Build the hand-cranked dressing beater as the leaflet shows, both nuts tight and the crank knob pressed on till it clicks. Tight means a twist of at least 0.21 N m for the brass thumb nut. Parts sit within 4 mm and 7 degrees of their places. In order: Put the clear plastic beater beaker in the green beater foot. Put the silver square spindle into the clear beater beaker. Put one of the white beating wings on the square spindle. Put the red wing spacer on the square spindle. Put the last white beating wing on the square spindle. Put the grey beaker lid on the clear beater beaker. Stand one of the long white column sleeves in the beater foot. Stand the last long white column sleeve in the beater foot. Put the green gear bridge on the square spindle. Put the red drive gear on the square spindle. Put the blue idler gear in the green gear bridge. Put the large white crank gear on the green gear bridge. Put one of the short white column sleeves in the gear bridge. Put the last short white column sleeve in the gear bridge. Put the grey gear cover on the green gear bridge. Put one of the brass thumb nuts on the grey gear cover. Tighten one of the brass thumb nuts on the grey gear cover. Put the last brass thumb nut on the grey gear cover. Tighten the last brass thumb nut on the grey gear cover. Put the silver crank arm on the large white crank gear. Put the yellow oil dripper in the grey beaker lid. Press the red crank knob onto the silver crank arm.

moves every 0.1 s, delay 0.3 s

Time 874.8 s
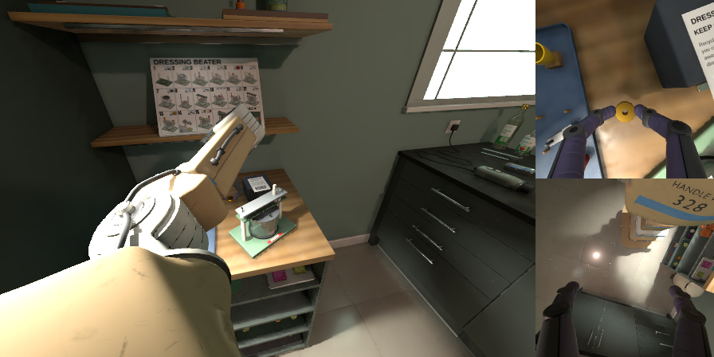C531 R577536212500600500451500587126t500426646i500574647e559476159 L460629422499596528600500504024t500521646i500481646e484535360 E561531

L526469495500501500500
L538465492500502500500
L545466489500502500500
L547467486499502500500
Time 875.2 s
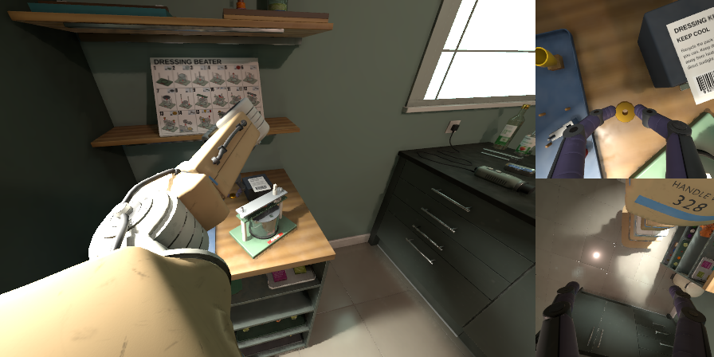C531 R577536212500600500451500587126t500426646i500574647e559476159 L466621421499596528600500503024t500521646i500481646e489529357 E561531

L548467483499502500500
L549468480500503500500
L549470477500503500500e526479470
L546472474499502500500
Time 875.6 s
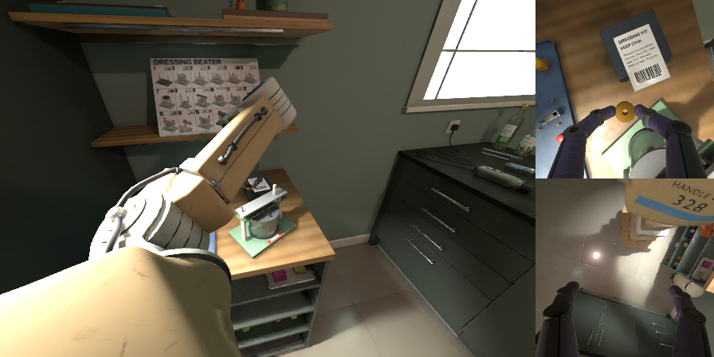C531 R577536212500600500451500587126t500426646i500574647e559476160 L486607416500596528600500500024t500521646i500481646e503519347 E561531

L542474472499502500500t500487495i500517495
L538479471500503500500
L528488476
L518496482499501500500
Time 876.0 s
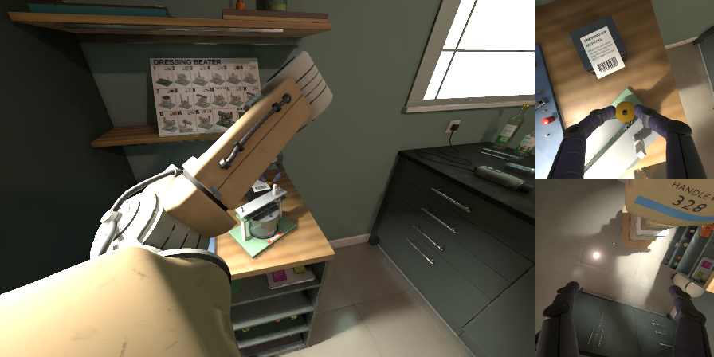C531 R577536212500600500451500587126t500426646i500574647e558476160 L507595405501596528600500496024t500521646i500480646e514510333 E561531

L508499490i500519493
L502499496
hold
hold
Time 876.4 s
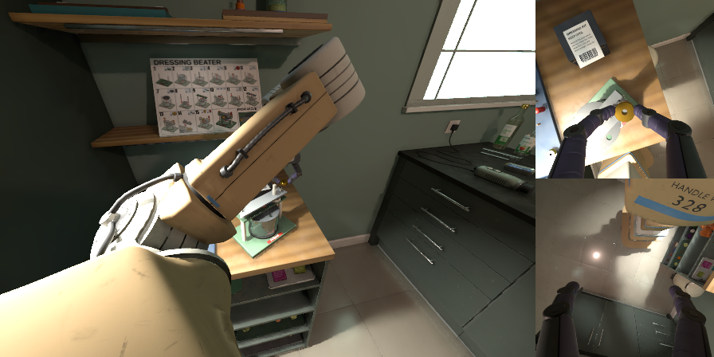C531 R577536213500600500451500587126t500426646i500574647e558476160 L516592398502596528600500494024t500520645i500480647e519508325 E561531

hold
L499498498
L498499499
L497499501
L496500502499500501500
